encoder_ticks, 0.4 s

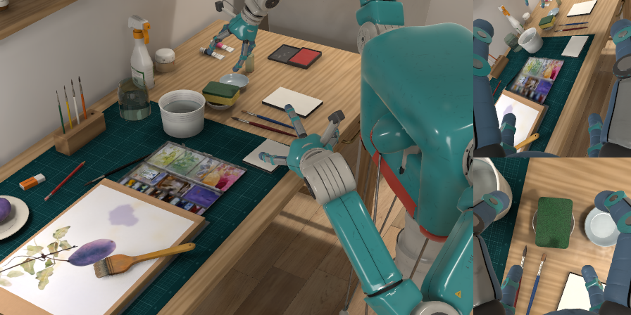R joints 18 137 -49 121 -83 22 6, 351 -603 892, 44 -23 -87, -88 -28 -37, 104, tips 0 -58 123, 58 0 123, 0 59 123, -59 0 123. L joints 48 46 -15 125 -71 65 -98, 361 70 1034, -7 -94 -32, -98 0 22, 126, tips 0 73 123, 73 0 123, 0 -73 123, -73 0 123. Torso joints 327. Camera 729 1144 1812, -18 -79 -58, -97 23 -2
2255,3612,1485,3425,1099,2302,2121,104,0,-58,123,58,0,123,0,59,123,-59,0,123,2594,2567,1873,3474,1241,2784,931,126,0,73,123,73,0,123,0,-73,123,-73,0,123,327

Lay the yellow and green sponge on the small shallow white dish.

done
